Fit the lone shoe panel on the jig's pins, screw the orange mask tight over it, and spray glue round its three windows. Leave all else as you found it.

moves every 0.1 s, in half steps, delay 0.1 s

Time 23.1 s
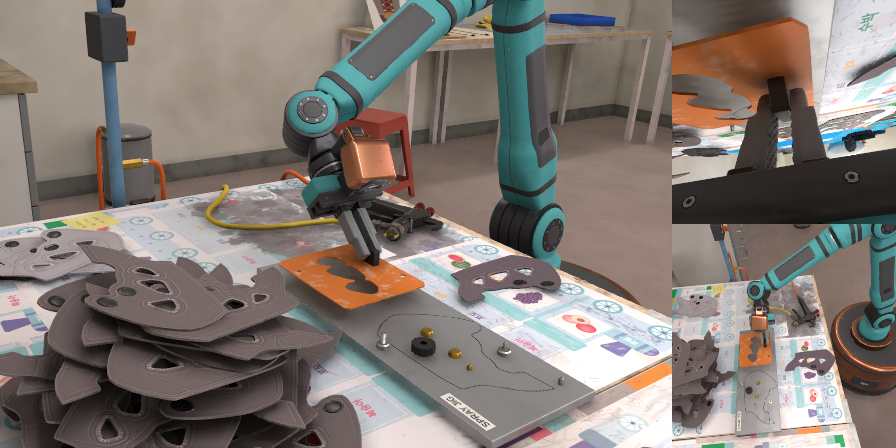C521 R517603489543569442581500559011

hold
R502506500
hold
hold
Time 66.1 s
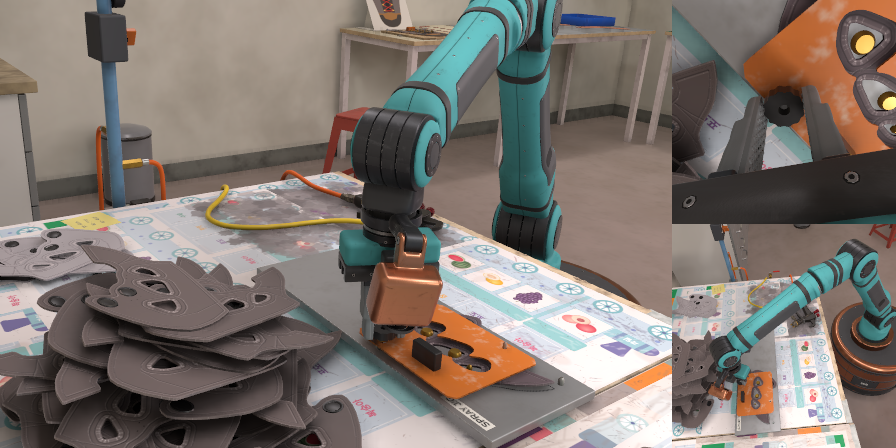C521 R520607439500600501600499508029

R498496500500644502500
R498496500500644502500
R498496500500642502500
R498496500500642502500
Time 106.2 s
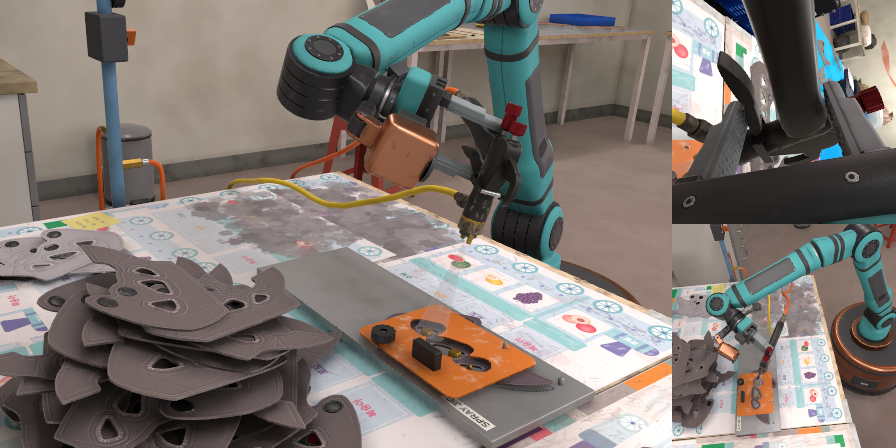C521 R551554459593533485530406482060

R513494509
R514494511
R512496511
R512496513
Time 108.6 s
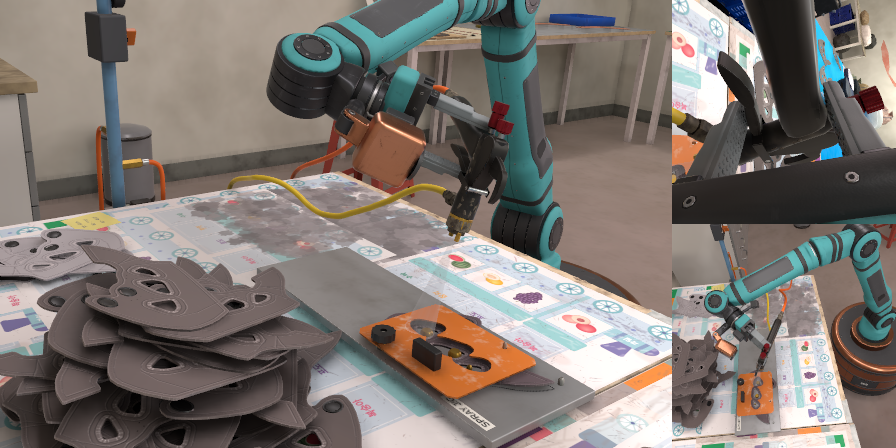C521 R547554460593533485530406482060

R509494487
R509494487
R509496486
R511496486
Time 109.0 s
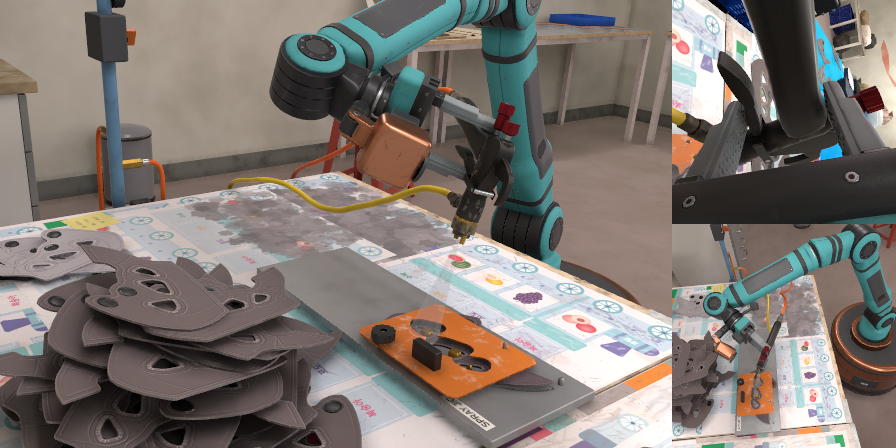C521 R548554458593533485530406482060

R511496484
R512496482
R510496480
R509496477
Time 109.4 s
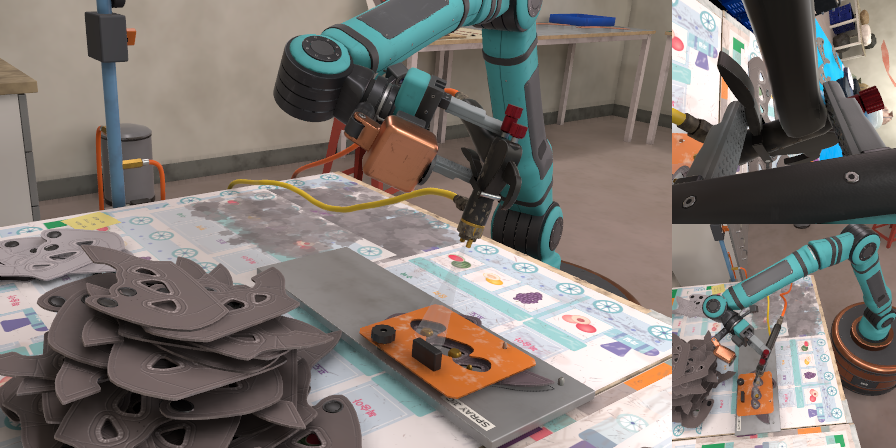C521 R550554455593533485530406482060

R509496477
R508494479
R510494480
R512494480498502498500
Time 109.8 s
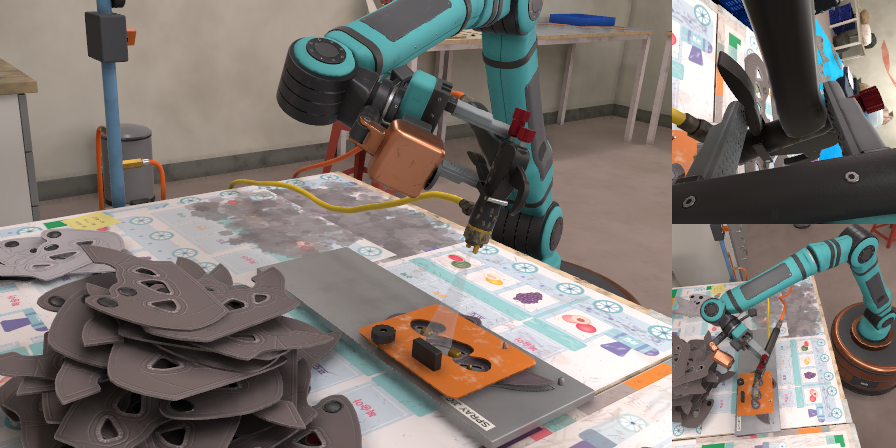C521 R551554451593533485530406482060

R512496480
R514496480
R514496482
R516496483
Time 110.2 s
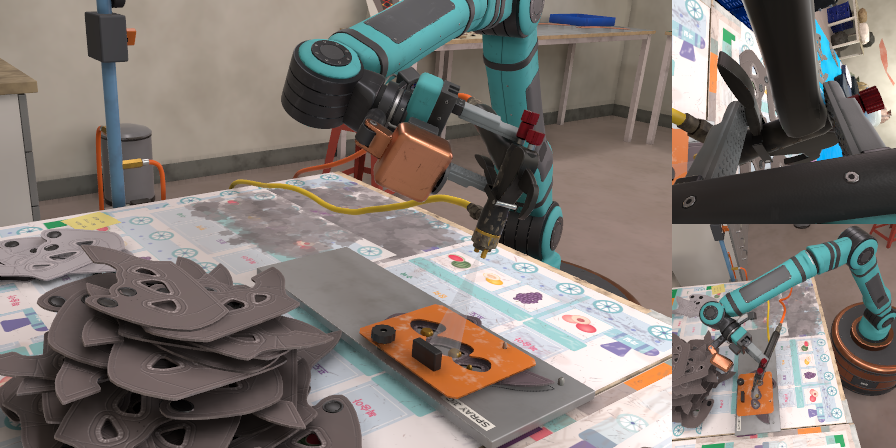C521 R553554448593532484530406482060

R517496485
R518496490
R521494496
R522494502
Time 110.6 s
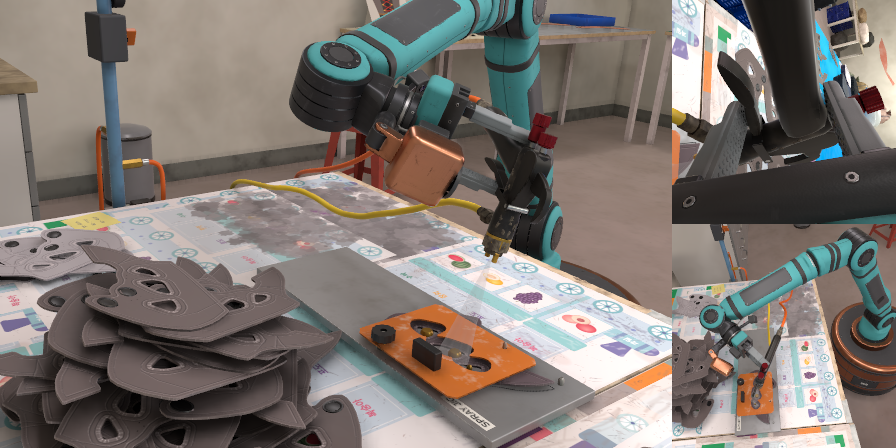C521 R556554445593532484529406482060

R521494508
R520496514
R517496518
R512496519
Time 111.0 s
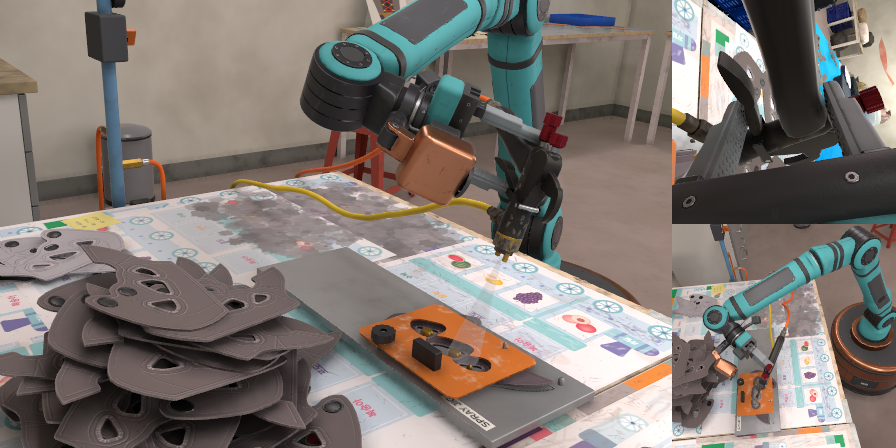C521 R559554447593532484529406482060

R504494519
R496494520
R488496518
R484496517
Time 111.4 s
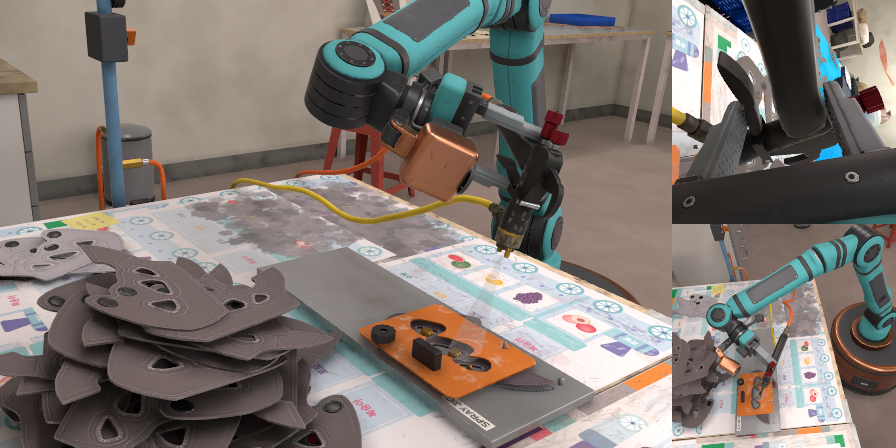C521 R559554449593532484529406482060

R480496516
R481496514
R481494514
R481496512
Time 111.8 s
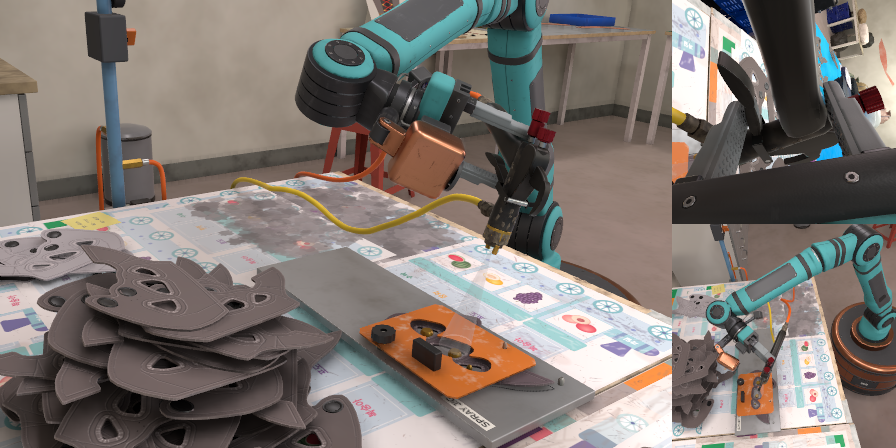C521 R556554452593532484529406482060

R480496510
R480496506
R485496501
R497496495
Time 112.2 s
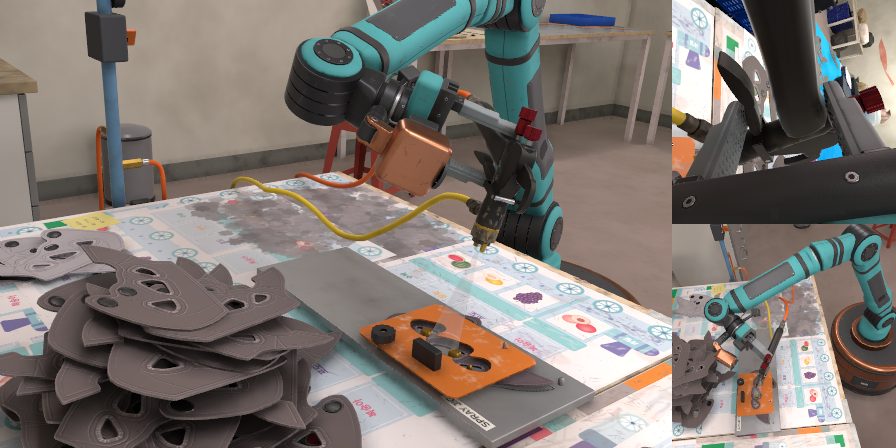C521 R553554453593532484529406482060

R506496491
R513494486
R515494485
R517494485
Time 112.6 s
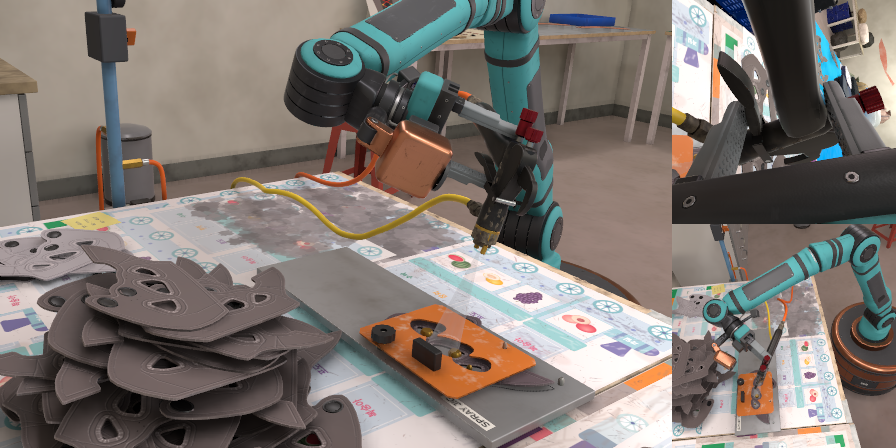C521 R554554451593532484529406482060

hold
R507496495500500500500
hold
hold
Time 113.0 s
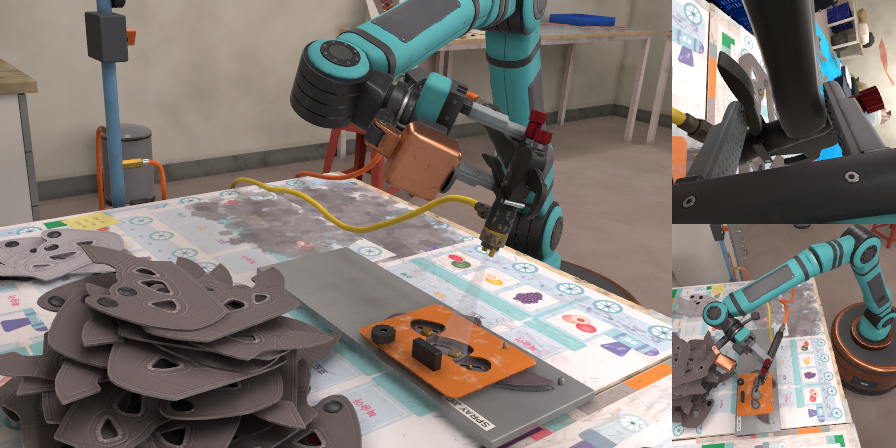C521 R555554449593532484530406482060

hold
R502494502
hold
R502494500
R503496495
R504496489
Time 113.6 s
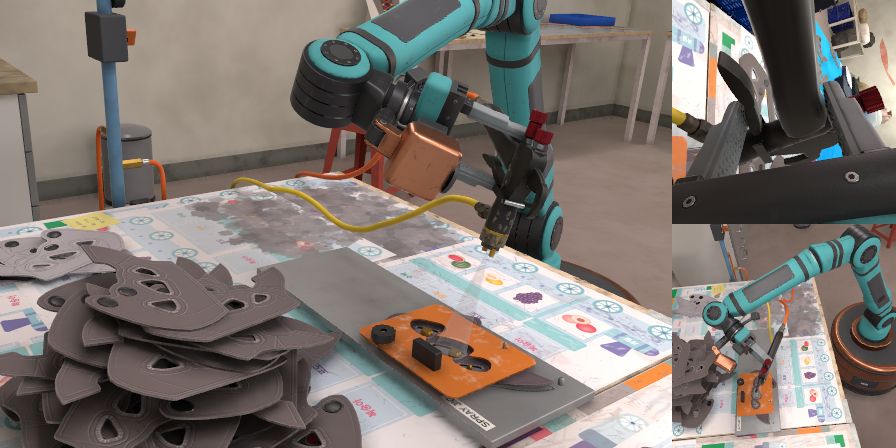C521 R555554449593533484530406482060

R505496485
R506496483
R508496481
R508496481
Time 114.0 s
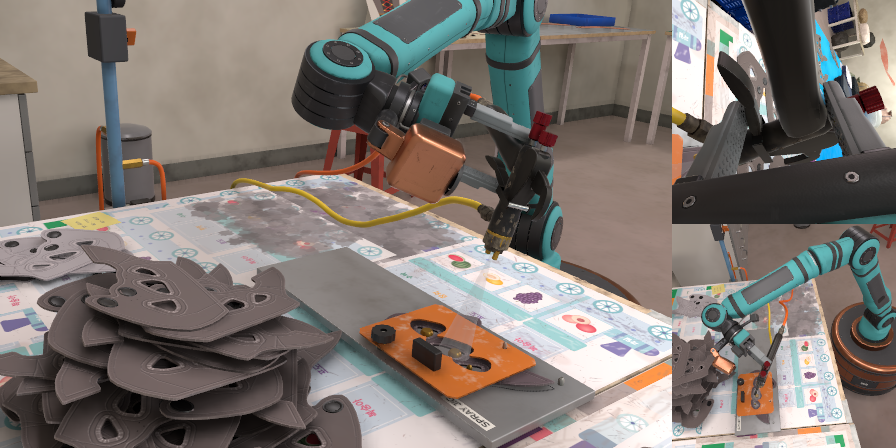C521 R556554447593533484530406482060

R508496481
R506496481
R506496481
R508496483
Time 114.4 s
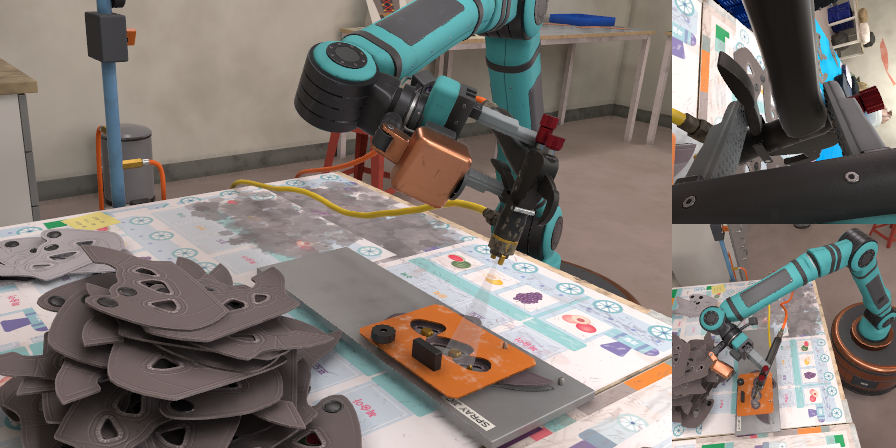C521 R557554444593533484530406482060

R507494485
R507494487
R506494489
R508496489
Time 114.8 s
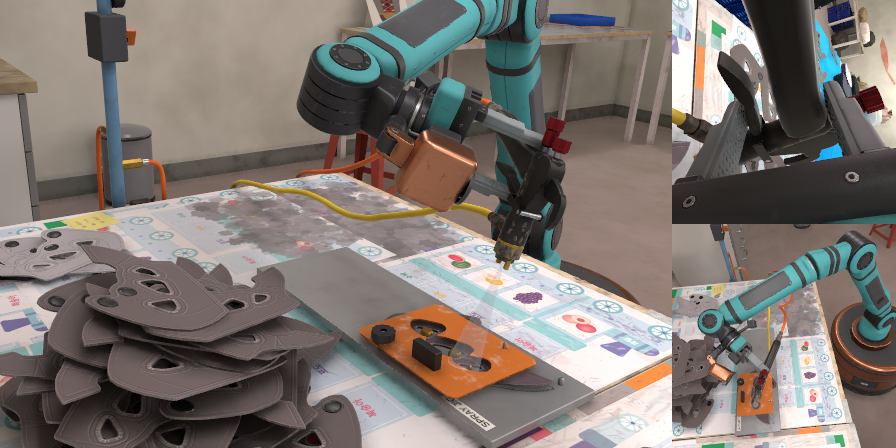C521 R558554441593533484530406482060

R510496492
R512496492
R513494495
R513494495
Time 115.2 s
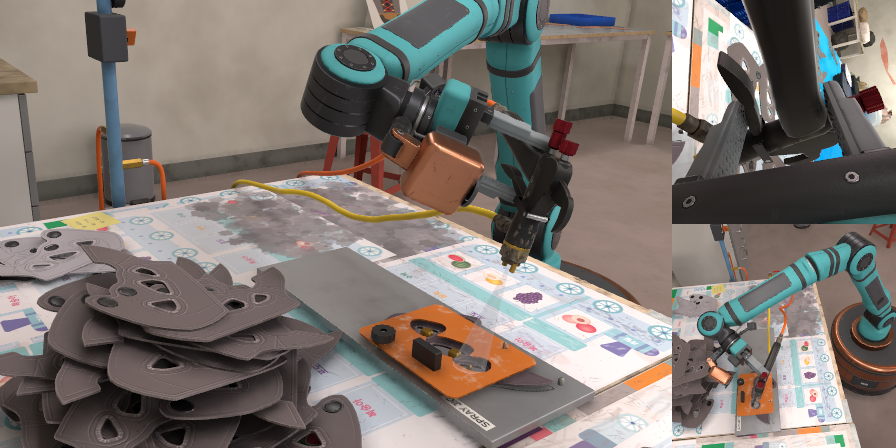C521 R559554439593533484530406482060

R515494495
R515496497
R515496499
R514496503
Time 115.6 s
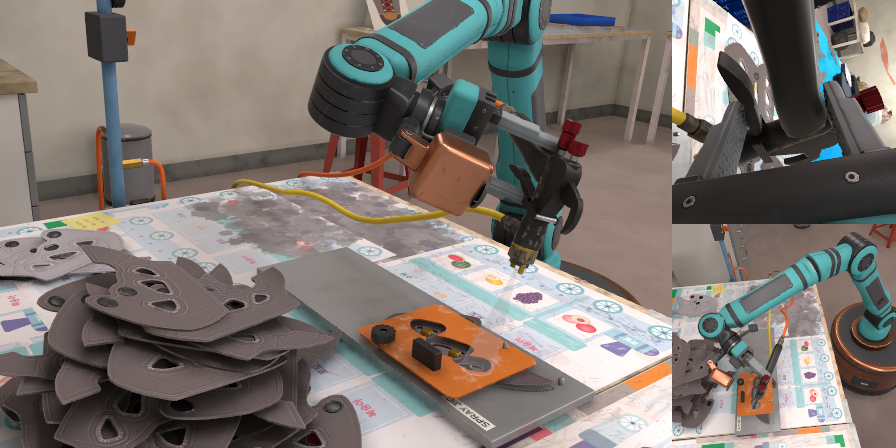C521 R561554438593533484530406482060

R513494507
R510494510
R507494514
R505494515
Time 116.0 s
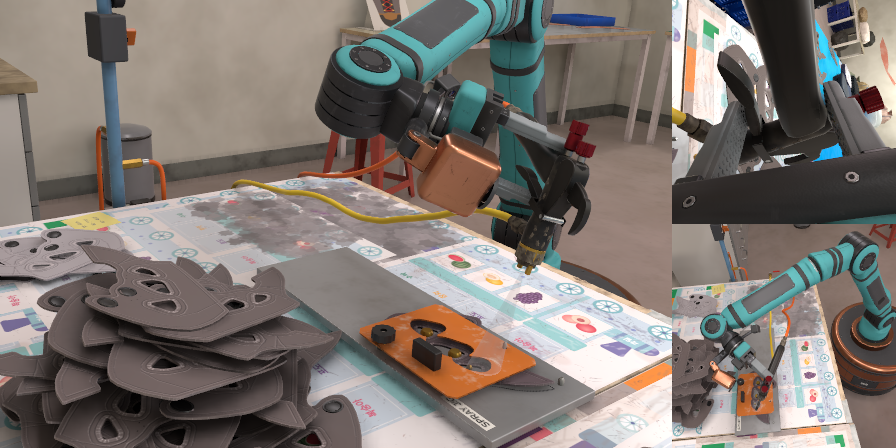C521 R563554439593533484530406482060

R503494515
R499496514
R496496511
R490496510
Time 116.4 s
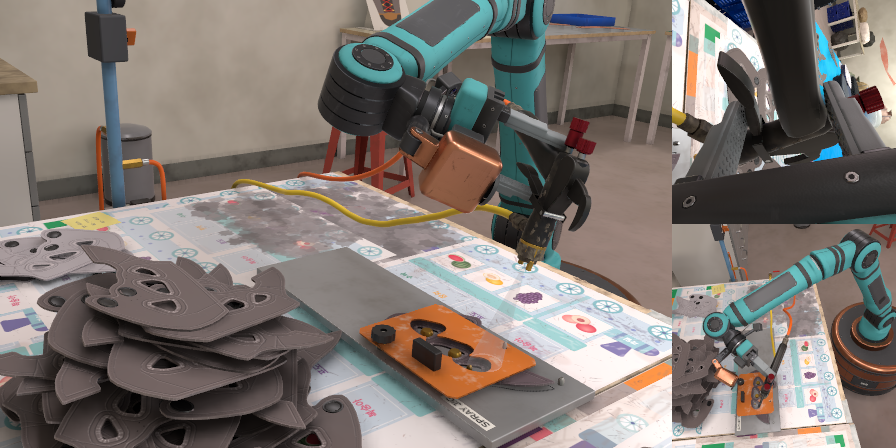C521 R564554441593533484530406482060

R488496508
R487496505
R485496503
R485494503
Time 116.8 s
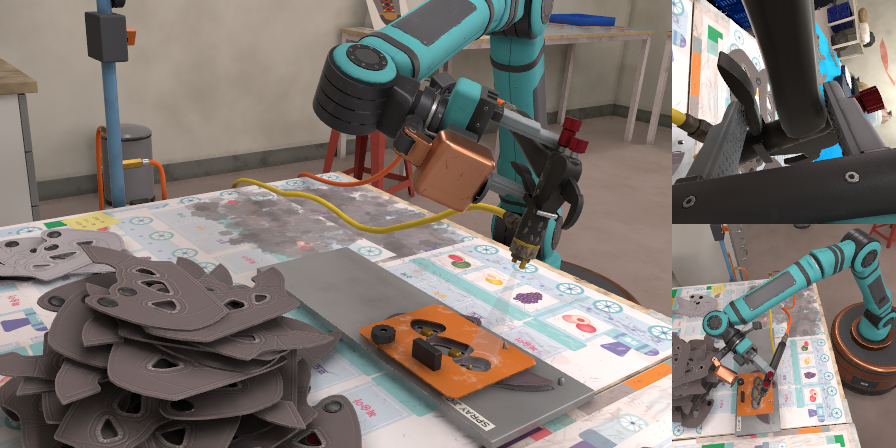C521 R562554442593533484530406482060

R485494503
R487496503
R491496502
R496496499
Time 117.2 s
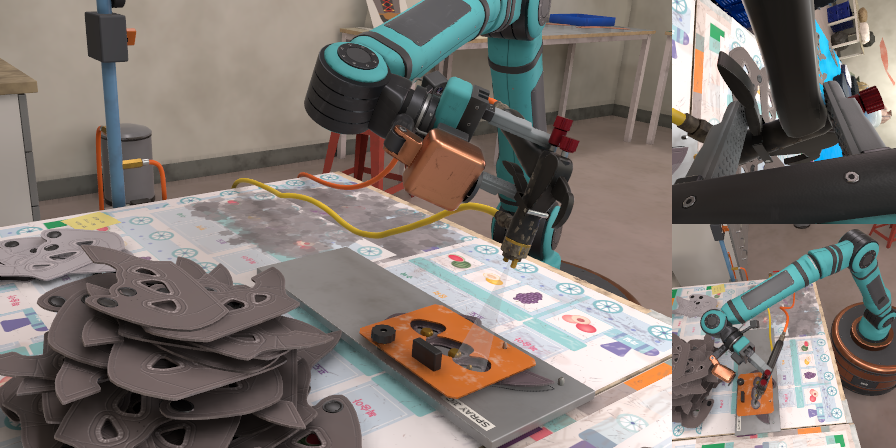C521 R560554442593533484530406482060

R502494498
R509494496
R511494496
R513496495500500500510
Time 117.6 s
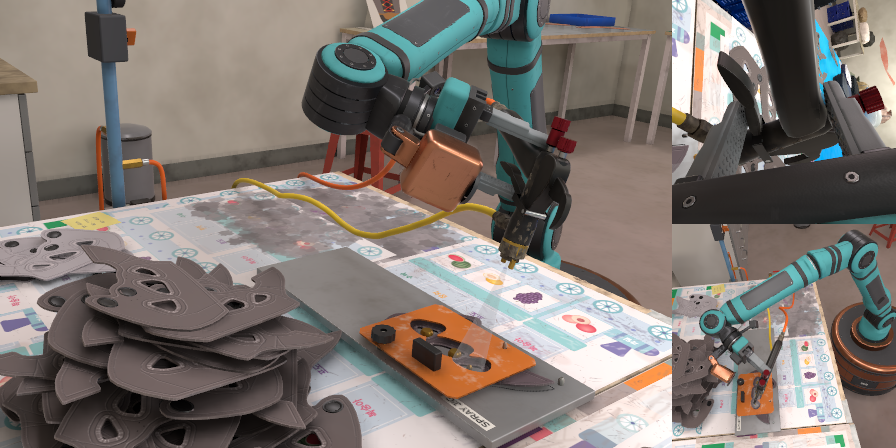C521 R559554441593533484530406482060

R509498498500500500509
R506498499
R502494500500500500497
hold
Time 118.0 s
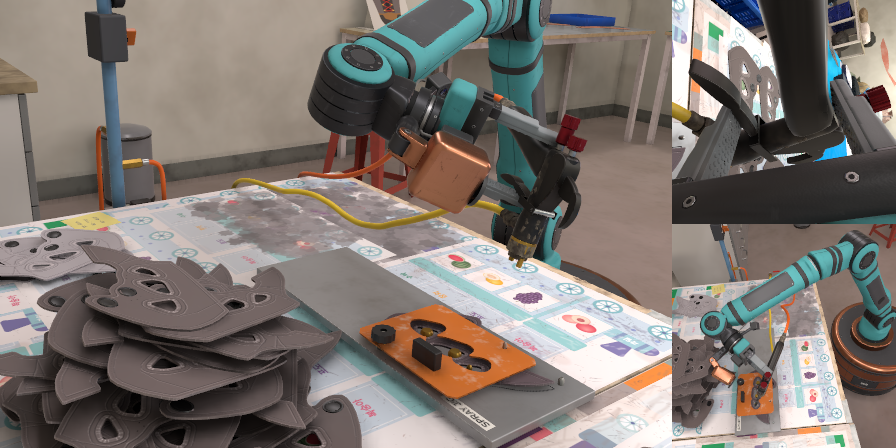C521 R561554441593533484530406482069

R502496502
hold
hold
hold
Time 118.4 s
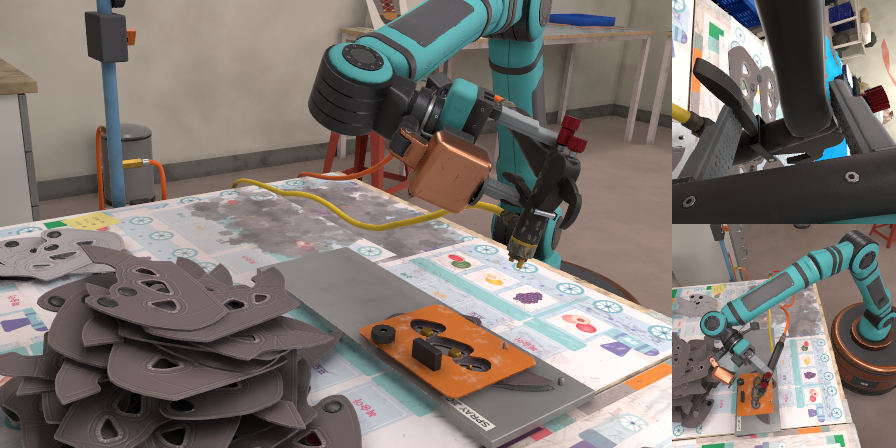C521 R561554441593533484530406482068

hold
R500494500
hold
hold
hold
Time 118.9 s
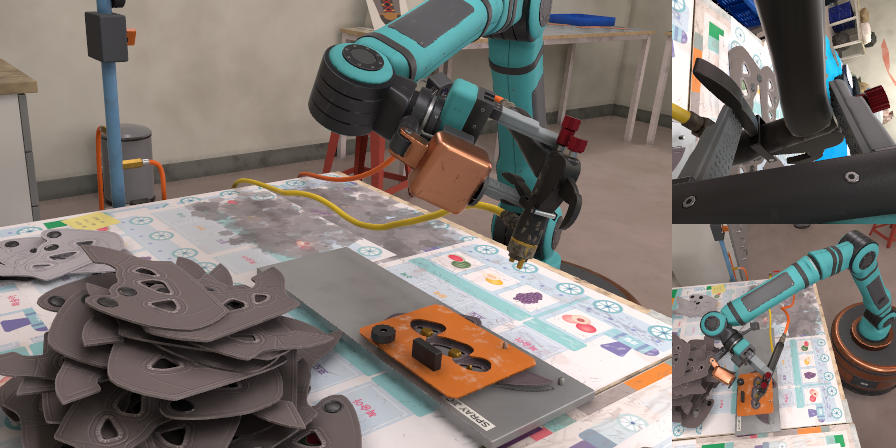C521 R561554440593533484530406482068

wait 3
R499508506494500509500
R496520507489498522500
R496536511482498539500
R493546515477496550500
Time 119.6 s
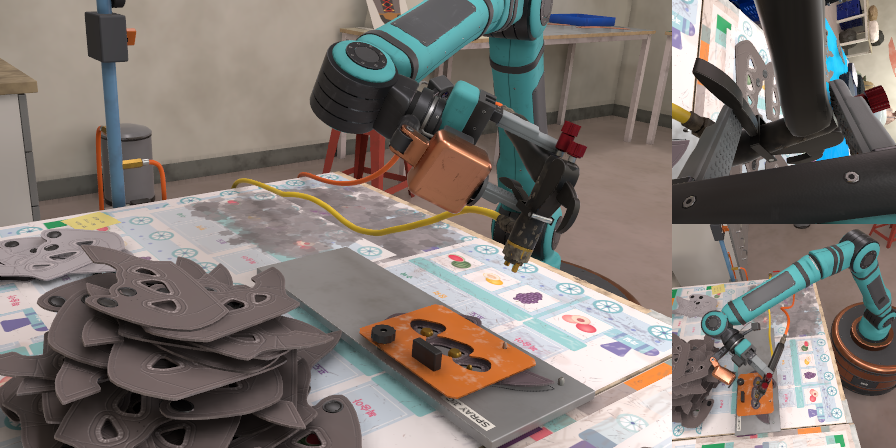C521 R561556441591539484537408485068

R490554518474496556500
R486554528474494558500
R481554551473492554500
R477548581472486547500
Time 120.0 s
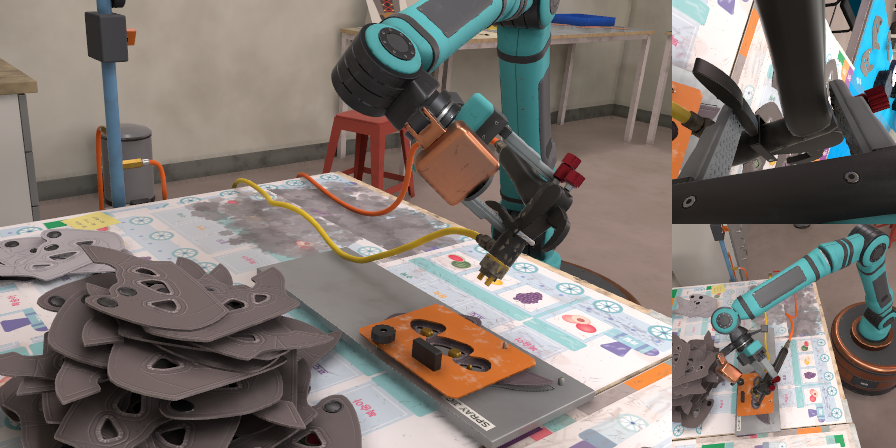C521 R559566444576562478563422499068

R473544611473482539500
R469540628477480534500
R469538639478478528500
R469536641478478526500
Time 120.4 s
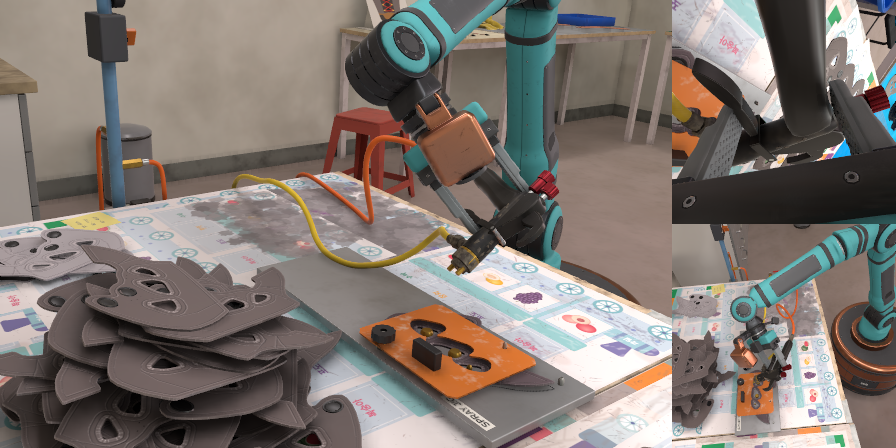C521 R555573461563573475578439516068

R469536641478476526500
R469536641480476527500
R469534641481476525500
R469534641481476525500
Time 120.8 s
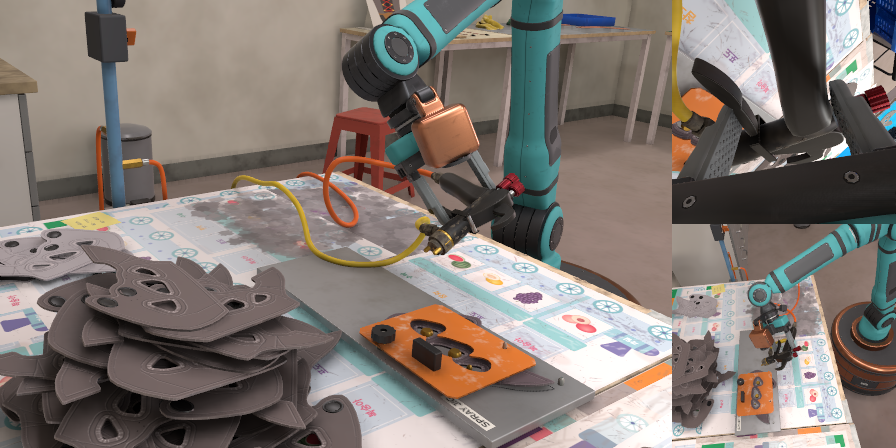C521 R549580483555579473582454533068

R469536641481476525500
R471538641483476525500
R471540641487474524500
R471540641489472522490
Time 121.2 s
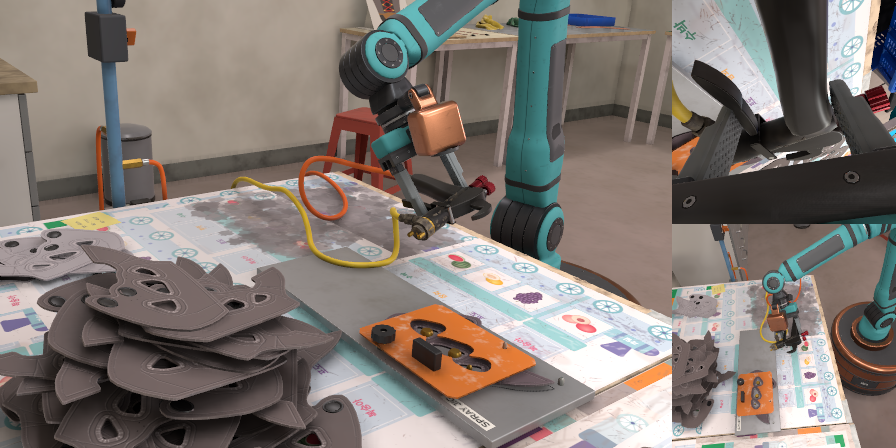C521 R544587506548583471582469549068

R471542639492472521490
R471544639494472519500
R471544639496470520506
R472544637496470520500
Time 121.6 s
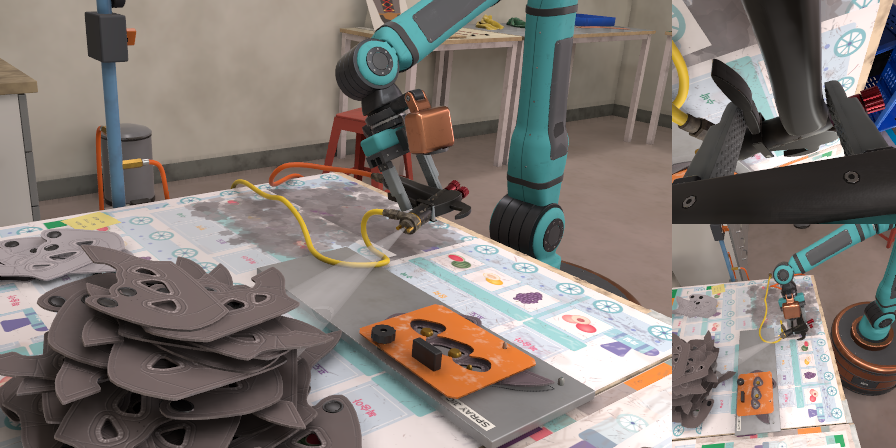C521 R539594528543586474576482563062

R474542627496472520500
R477538612496476518500
R482532586497482514500
R487526563498488510500
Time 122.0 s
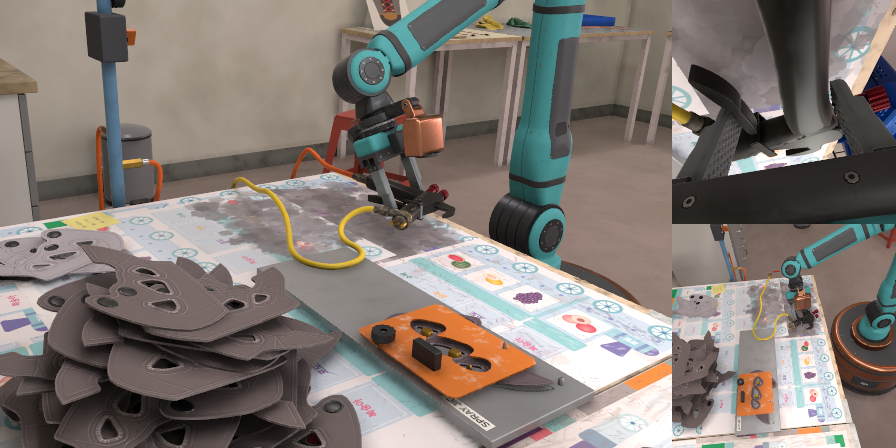C521 R535602548537590477566491574069

R491524545498492508500
R493524535498494508500
R495528525498496508500
R496532518498498508500
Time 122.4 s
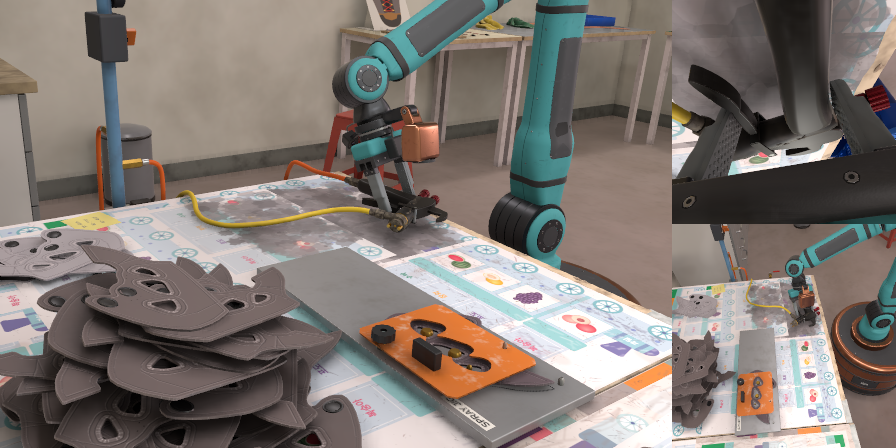C521 R533607556534591478563495578069

R497530514496500507500
R498526510496500507500
R498514508
hold
